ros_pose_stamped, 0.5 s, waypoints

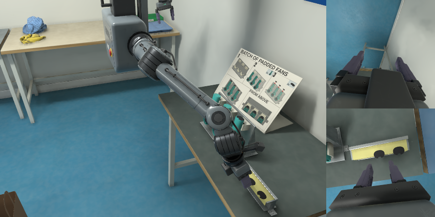R 199 -863 84, 42 -1 -91, -2 -100 0, 46. L 381 398 300, 13 -13 -98, 99 2 13, 94. Base. Camera -271 -1353 788, 28 78 -55, 94 -34 0
right_pose: {position: {x: 0.1988, y: -0.8630, z: 0.0836}, orientation: {x: 0.976, y: -0.010, z: 0.216, w: 0.003}}
right_gripper: {position: 0.0458}
left_pose: {position: {x: 0.3810, y: 0.3978, z: 0.3003}, orientation: {x: 0.698, y: 0.710, z: 0.000, w: 0.090}}
left_gripper: {position: 0.0940}
base: {forward: 0.0000, left: 0.0000, turn_left: 0.000}

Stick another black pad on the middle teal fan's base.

right_pose: {position: {x: 0.2190, y: -0.8633, z: 0.0524}, orientation: {x: 0.976, y: -0.015, z: 0.216, w: 0.004}}
